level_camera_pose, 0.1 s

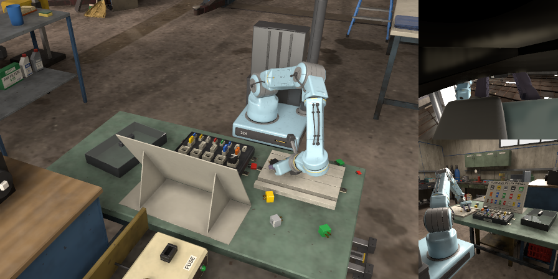R 264 909 1196, -48 55 69, -82 0 -57, 36. Base. Camera 941, 0 56 83, 100 1 0
R566727549452555569418500443036 B500500500

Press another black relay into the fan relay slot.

R566727549452555569418500443000
